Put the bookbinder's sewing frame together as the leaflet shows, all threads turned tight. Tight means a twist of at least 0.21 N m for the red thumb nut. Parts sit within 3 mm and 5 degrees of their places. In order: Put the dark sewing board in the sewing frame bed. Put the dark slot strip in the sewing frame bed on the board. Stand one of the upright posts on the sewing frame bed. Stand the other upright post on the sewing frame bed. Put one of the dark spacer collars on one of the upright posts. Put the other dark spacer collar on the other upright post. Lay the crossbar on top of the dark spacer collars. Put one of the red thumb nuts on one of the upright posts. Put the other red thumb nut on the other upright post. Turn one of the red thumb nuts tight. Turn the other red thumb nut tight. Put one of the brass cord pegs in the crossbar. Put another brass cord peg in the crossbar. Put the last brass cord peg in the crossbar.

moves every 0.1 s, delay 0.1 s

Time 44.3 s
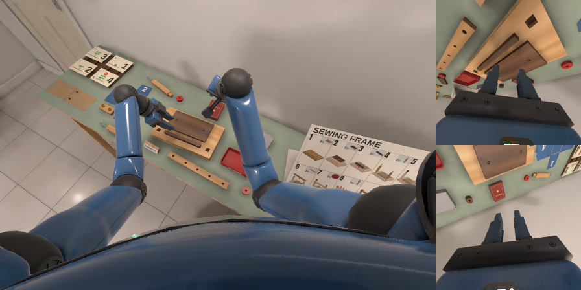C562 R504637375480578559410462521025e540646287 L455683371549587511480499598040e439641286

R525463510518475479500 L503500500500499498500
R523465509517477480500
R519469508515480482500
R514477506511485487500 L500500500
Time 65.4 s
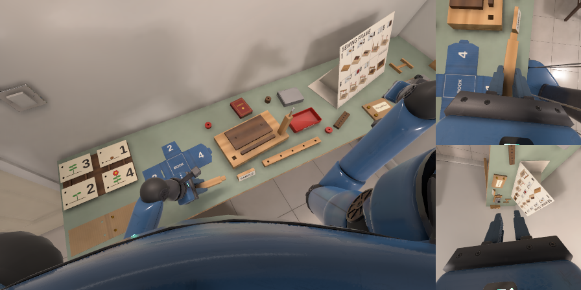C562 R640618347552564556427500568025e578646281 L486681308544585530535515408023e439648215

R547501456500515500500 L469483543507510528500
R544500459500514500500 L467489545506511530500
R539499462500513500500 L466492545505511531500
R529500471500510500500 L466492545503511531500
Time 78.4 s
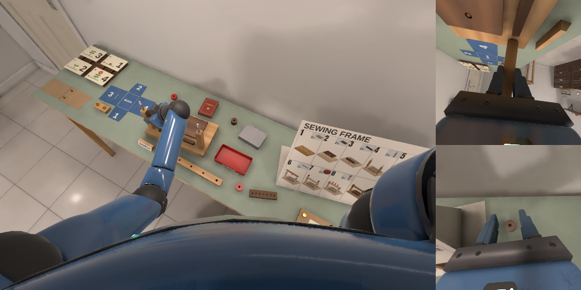C562 R687694303522570568595500469045e595643257 L427683377430564531460500408023e454644280

hold
hold
L499501500500500500513
hold
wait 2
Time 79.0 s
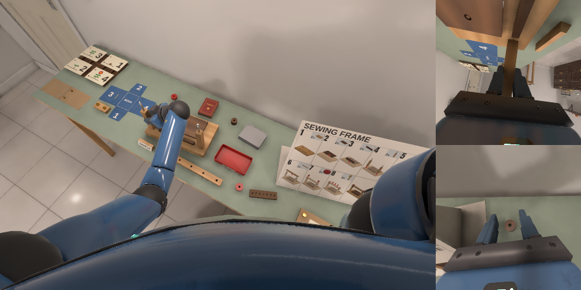C562 R687694303522569568595500469045e595643258 L427683377430564531460500408023e454644281

hold
L500500500
L501493500
L501480499
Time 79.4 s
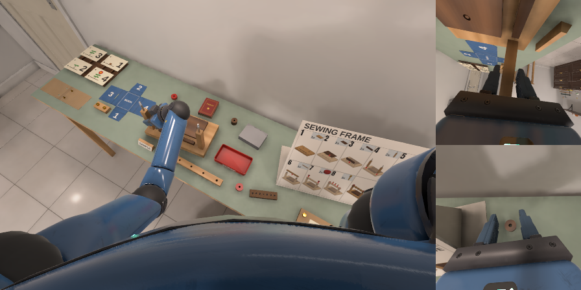C562 R687694303522570568595500469045e595643257 L427683377430564531460500408036e454644280

L507467496500506500500
L517458491500515500500
L525452487500521500500
L529450484500525501500
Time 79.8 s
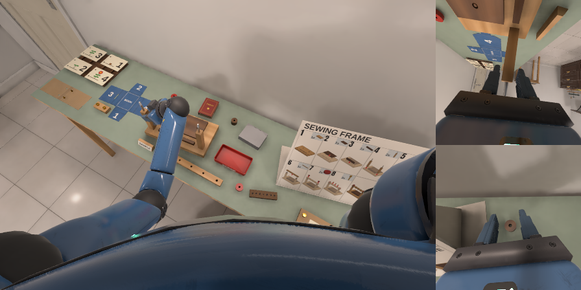C562 R687694303522570568595500469045e595643257 L432668374435564541447500415036e454647272

L530449487500527501500
L529447495500528500500
L527445505500529500500
L523445515500530500500
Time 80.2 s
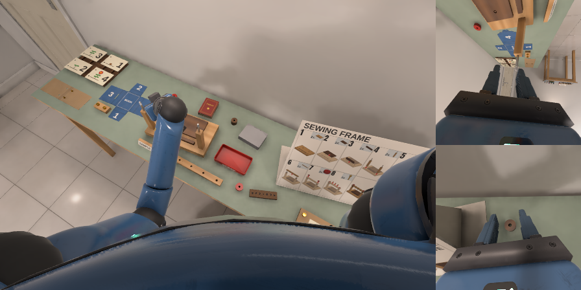C562 R687694303522569569595500469045e595643258 L445645371457564564417500444036e453649269

L518447525500529500500
L514448532500528500500
L512454533500526500500
L510464531500524500500
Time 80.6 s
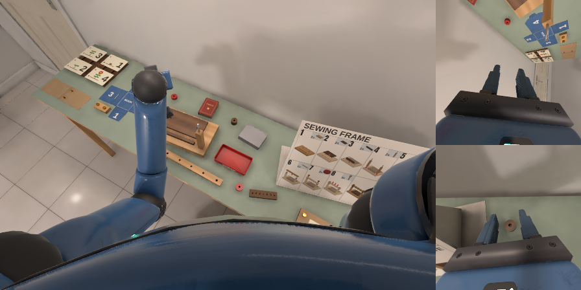C562 R687694303522569568595500469045e595643258 L453621382488564576401500484036e452641286

L507482522500517500500
L503503510500508500500
L501512502
hold
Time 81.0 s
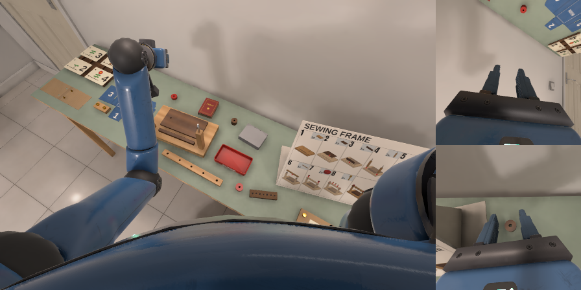C562 R687694303522570568595500469045e595643257 L455616389504565576400500505036e450638291

hold
L500500500
hold
hold
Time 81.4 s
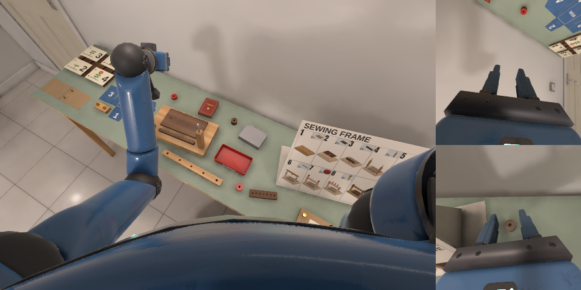C562 R687694303522570568595500469045e595643257 L455618390504564576400500505036e450639291

R499508500
R498517499
R498519499
R500517499
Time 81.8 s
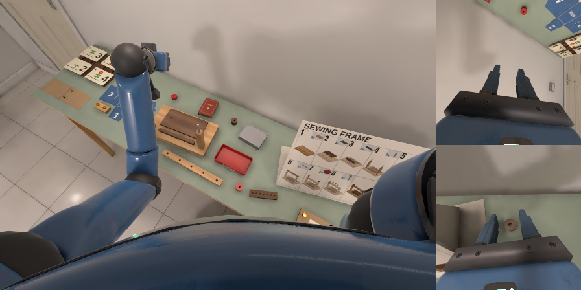C562 R687699303522570568595500469045e595643257 L455618390504564576400500505036e450639291

R500515500
R499512500
R499507500
hold
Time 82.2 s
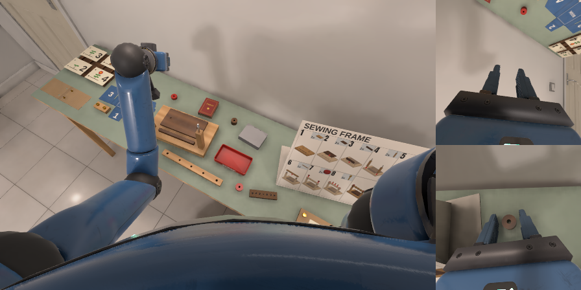C562 R686705303522569569595500469045e597642257 L455618390504564576400500505036e450639290

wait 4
R500499500
hold
hold
hold
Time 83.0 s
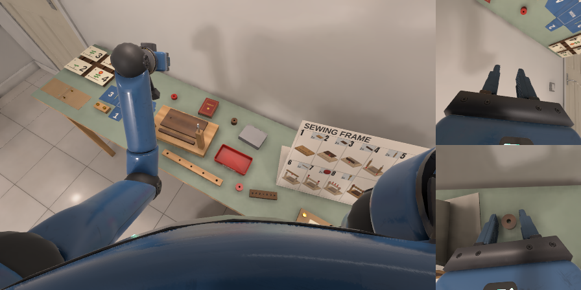C562 R686705303522570568595500469045e597642258 L455618390504564576400500505036e450639290

R500500500500500500473
hold
hold
hold
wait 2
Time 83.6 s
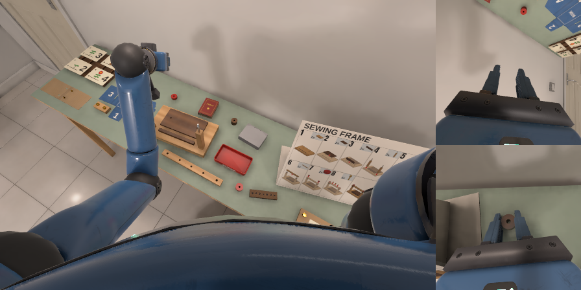C562 R686705303522570568595500469027e597642258 L455618390504564576400500505036e450639290

R500492499
R500479498
R500466490499502498500
R499455478497503495500
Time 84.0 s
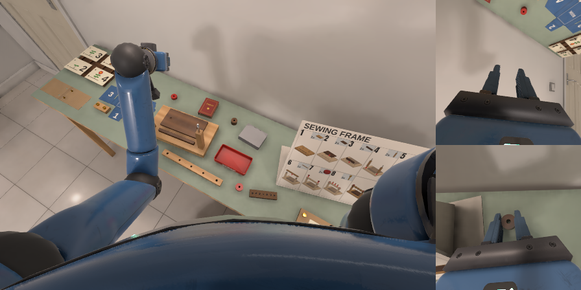C562 R686696301524570567595499468027e593644257 L455618390503564576400500505036e450639290

R494448471497504494500
R487446472498505494500
R478447480500504495500
R469448490502502497500
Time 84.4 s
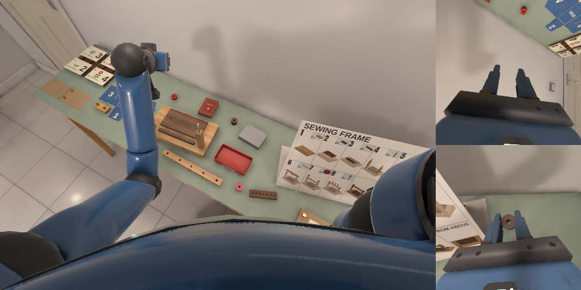C562 R681673290535569563592489462027e582648254 L455618390503564576400500505036e450639291

R461451502505499498500
R456455512507496499500
R452460520508493501500
R449465526509490501500
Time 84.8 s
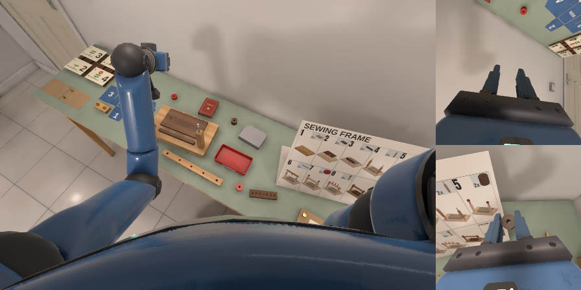C562 R662653294533563570593491465027e571651254 L455618390503564576400500505036e450639290

R448469530510487502500
R446472532510485502500
R445474533509483502500
R444476533509481503500
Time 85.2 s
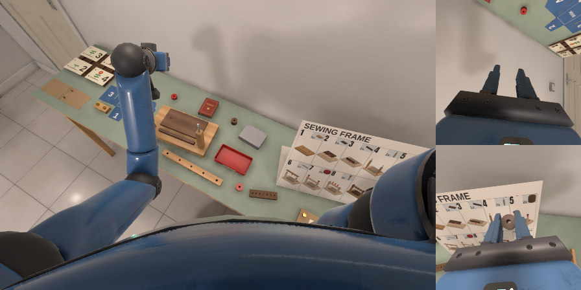C562 R639640307516554583599496484027e563652255 L455618390503564576400500505036e450639290

R442479532509480503500
R440480531509479503500
R439481529509478503500
R438483527509477503500
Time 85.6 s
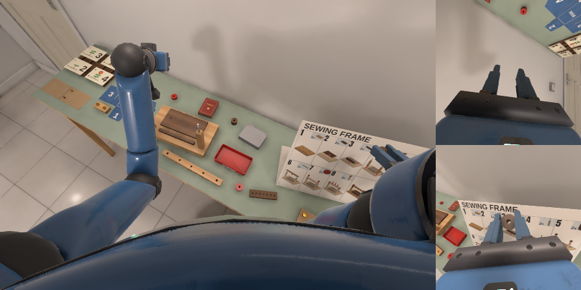C562 R613632320487543589599500514027e557653255 L455618390503564576400500505036e450639290

R437485525508476503500
R436486523507476504500
R435489521506475504500
R435493520505475503500
